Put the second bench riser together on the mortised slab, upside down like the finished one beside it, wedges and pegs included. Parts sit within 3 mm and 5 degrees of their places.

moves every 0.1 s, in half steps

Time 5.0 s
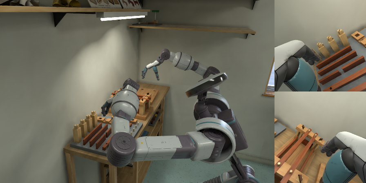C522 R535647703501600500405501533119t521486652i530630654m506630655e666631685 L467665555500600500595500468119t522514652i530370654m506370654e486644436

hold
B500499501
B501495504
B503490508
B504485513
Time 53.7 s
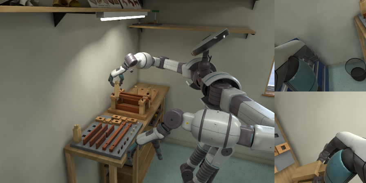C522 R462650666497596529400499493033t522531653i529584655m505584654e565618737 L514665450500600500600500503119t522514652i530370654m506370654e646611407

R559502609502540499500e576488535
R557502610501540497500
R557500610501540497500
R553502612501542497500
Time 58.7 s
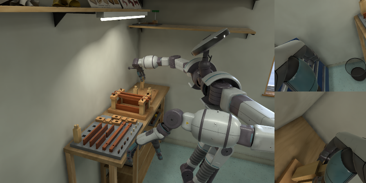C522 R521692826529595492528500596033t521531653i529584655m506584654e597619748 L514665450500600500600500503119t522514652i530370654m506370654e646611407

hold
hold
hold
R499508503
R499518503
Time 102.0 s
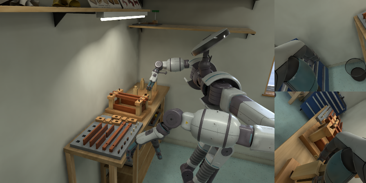C522 R538690746467594510470499405033t522531653i529584654m506585654e666620741 L513665451500600500600500502119t522514652i530370654m506370654e645611407

R501514497t501510498
R500514500
R500510500
Rt500510498
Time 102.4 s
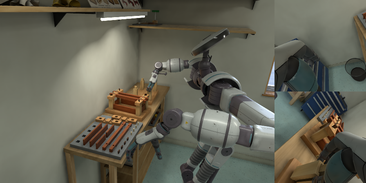C522 R538692746468594509471499404033t522531653i529584654m506585654e665620741 L513665451500600500600500502119t522514652i530370654m506370654e645611407

hold
hold
R500510500
R500520500500498500500
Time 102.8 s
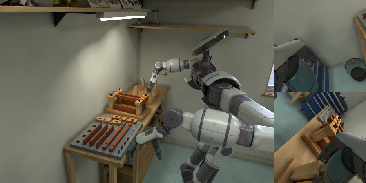C522 R538693746468594509471499404033t522531653i529584654m506585654e665620741 L513665451500600500600500502119t522514652i530370654m506370654e645611407

R500522500
R500516500t501508498i500494499
R500506500t500503500i500498500m500499500
R502498499t500499500i500501500m500501500
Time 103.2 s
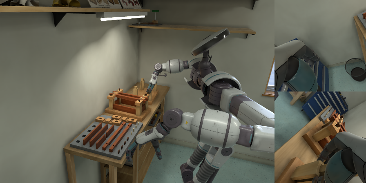C522 R538696746467594509472499404034t521531653i529584655m506585654e664620742 L513665451500600500600500502119t522514652i530370654m506370654e645611407

hold
Rt500499500i500501500m500501500
Ri500501500m500501500
Rt500497500i500503500m500503500
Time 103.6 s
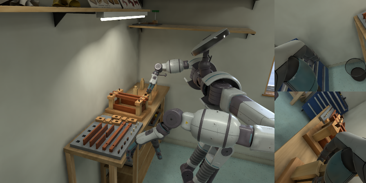C522 R538696746468594509472499404038t521529653i529586655m506587654e664620742 L513665451500600500600500502119t522514652i530370654m506370654e645611407

Rt501493500i500507500m500507500
Rm500506500
Rt500496500
hold
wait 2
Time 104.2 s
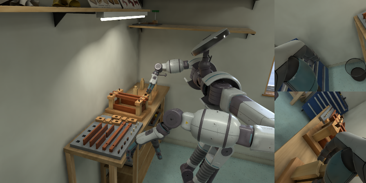C522 R538696746468594509472499404050t521522653i529593655m505593654e664620742 L513665451500600500600500502119t522514652i530370654m506370654e645611407

R500498500
hold
R502492499
R510468497
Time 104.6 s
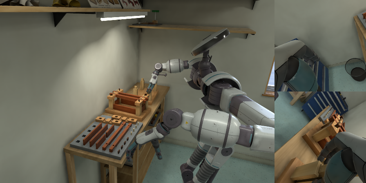C522 R538695746468594509472499404051t521522653i529593655m505593654e664620742 L513665451500600500600500502119t522514652i530370654m506370654e645611407

R517440494t500504500i500497500m500498500
R516422488500502500500t500507500i500494500m500494500e528498489
R504426476499508498500t500510500i500491500m500491500e521496492
R472452447496516497500t500511500i500490500m500490500e496490502
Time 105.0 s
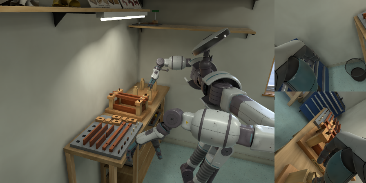C522 R541680742468594510468499405035t522530653i529586655m506586655e670619740 L514665451500600500600500502119t522514652i530370654m506370654e645611407

R442480421496522495500t500504500i500494500m500495500e477482511
R426496405496526495500t500504500i500495500m500495500e459482517
R425496403496526495500t500502499i500497499m500499499e454480520
R428500401496526495500t501513497i500491498m500495499e441484521
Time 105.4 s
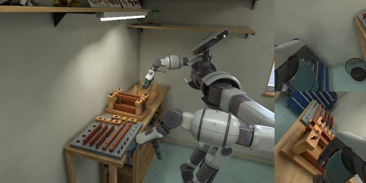C522 R527679723475596513451499413023t522536653i529579654m506581654e662615743 L513665451500600500600500502119t522514652i530370654m506370654e645611407

R429498403496526497500t500502500i501500500m500498500
R428500401496526497500t500505499i500497499m500498500
R427500402496526497500t499495502i500504501m500501501
R427500402496526497500t499496501
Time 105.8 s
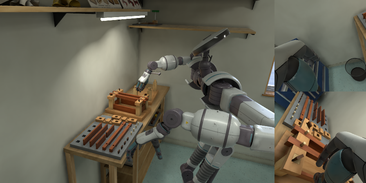C522 R513679704481597515435500424019t522539653i530577654m506579654e647611747 L513665451500600500600500502119t522514652i530370654m506370654e645611407

R427500402496526497500
R428500401496526497500
R427500402495528498500
R428500401495528498500
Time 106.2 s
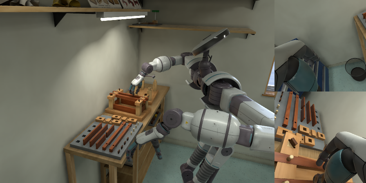C522 R498679684487598516422500438022t521536653i530579655m506579655e624611750 L513665451500600500600500502119t522514652i530370654m506370654e645611407

R427500404495526498500
R426500405495526498500
R426500405496528500500e364506479
R427500404496528500500
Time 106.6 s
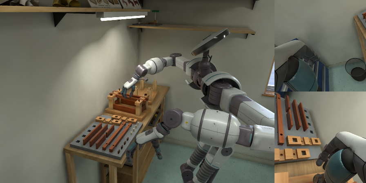C522 R484679664492599514411499454022t521536653i530579655m506579655e597613748 L513665451500600500600500502119t522514652i530370654m506370654e645611407

R427496404496526500500
R429498403495526498500
R428500406496528500500
R428500406496528500500e370504436
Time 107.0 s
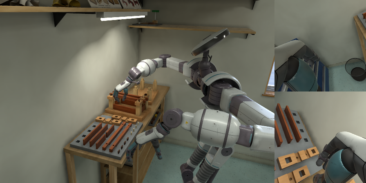C522 R469678645496599512404499473022t521536653i530579655m506579655e570615739 L513665451500600500600500502119t522514652i530370654m506370654e645611407

R428502406496526500500e376502431
R431502407497526499500e382504426
R433508410497526499500e391510421
R434516414496526500500e401514419
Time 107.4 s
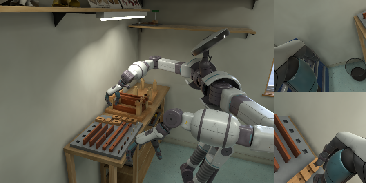C522 R455679626499600510400500491023t521536653i530579655m506579655e546616724 L513665451500600500600500502119t522514652i530370654m506370654e645611407

R439526418496524500500e413518420
R444536425496522502500e423524422
R446538428496520502500e432526424
R449544431496520502500e440528425
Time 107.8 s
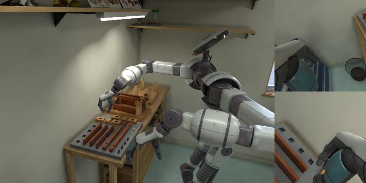C522 R443686610501600506400500507023t521536653i530579655m506579655e529620707 L513665451500600500600500502119t522514652i530370654m506370654e645611407

R450544433496520502500e445528422
R450546433496518502500e449530420
R450548433496518502500e452532419
R450548433496520502500e456532417
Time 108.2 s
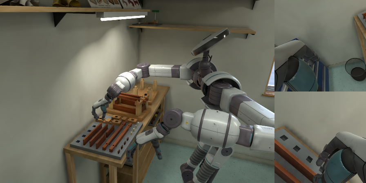C522 R433695596501600503402500521023t521536653i530579655m506579655e518626690 L513665451500600500600500502119t522514652i530370654m506370654e645611407

R450546433496520502500e459532413
R450544433496520502500e464532411
R454542440497518504500e470530419
R471524463497510504500e483516451
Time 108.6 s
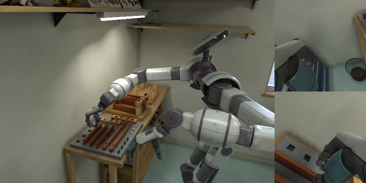C522 R424703584501600501406500533023t521536653i530579655m506579655e510632672 L513665451500600500600500502119t522514652i530370654m506370654e645611407

R490512489
hold
hold
hold
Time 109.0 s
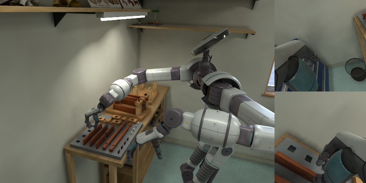C522 R423704583500600500406500534023t521536653i530579655m506579655e510633670 L514665451500600500600500502119t522514652i530370654m506370654e645611407

R500504500
R499518498
R502534499502500499500t500503500i500498500m500498500
R503542501t500506500i500495500m500494500
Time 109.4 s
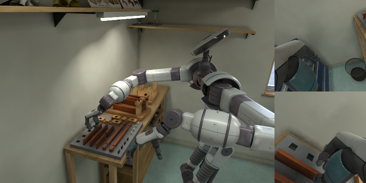C522 R423709582500600501406500534020t521538653i530578655m506578655e510635669 L513665451500600500600500502119t522514652i530370654m506370654e645611407

R501540502t500506500
R501528502t500506500i500495500m500494500
R500512500t500505500i500495500m500495500
R500502500t501506498i500496499m500497499
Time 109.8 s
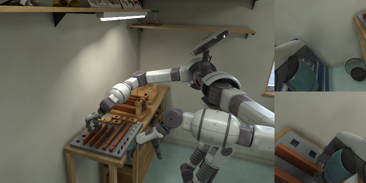C522 R423713583500600501406500534009t521543654i530573655m505572655e510638669 L513665451500600500600500502119t522514652i530370654m506370654e645611407

Rt502518494i500490496m501495497
Rt503525489i500485493m501492495
Rt502522491i500487494m501493496
Rt502523491i499485494m500491496
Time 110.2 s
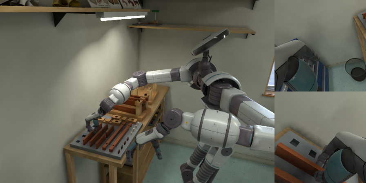C522 R423714583500600501406500534006t522545652i530572654m506572654e510638669 L513665451500600500600500502119t522514652i530370654m506370654e645611407

Rt503527489i499482493m500489495
Rt503529488i499481492
R500496500t504530488i500480492m501488495
R500484500
R500470500e497480504
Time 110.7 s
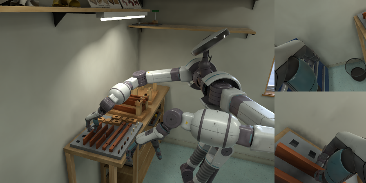C522 R423712583500600501406500534006t522546653i531572654m506572654e510638669 L513665451500600500600500502119t522514652i530370654m506370654e645611407

R500462500t503528489i498482493m500489495e497476504
R500464500t502526489i498483493e497478504
R500478500t502525491i499483494m500490496
Rt502524491i500484494m501491496
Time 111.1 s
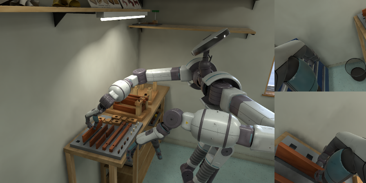C522 R423706583500600501406500534006t522545653i530572654m505572654e510634670 L513665451500600500600500502119t522514652i530370654m506370654e645611407

Rt502523491
Rt502522492i499485494
R503496505t502520493i499487495m501492497
R516474534
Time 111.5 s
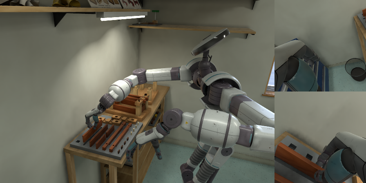C522 R423705583500600501406500534006t522545653i530572654m506572655e510634670 L513665451500600500600500502119t522514652i530370654m506370654e645611407

R529450570499500498500t502519493
R535434592498500496500e536462594
R539434595e540458592
R538434593498498496500i500488495e545460589
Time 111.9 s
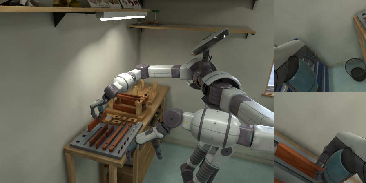C522 R431693601501600500406501534006t522545653i529572654m506572655e516627687 L513665451500600500600500502119t522514652i530370654m506370654e645611407

R537436591500498496500e548464586
R537436591e550466582
R537436591500500496500t502520493i499487495m500492496e553468579
R538436593497500495500t502521492i499486495e559466576
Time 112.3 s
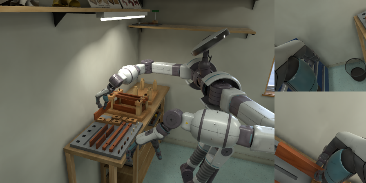C522 R438680620503600500406503533006t522545653i529572654m506572655e527621704 L513665451500600500600500502119t522514652i530370654m506370654e645611407

R539438595t502522492e564468574
R541450600500498496500i500485495e571474575
R541462604500498496500e574480571
R542476606499500494500e578488569
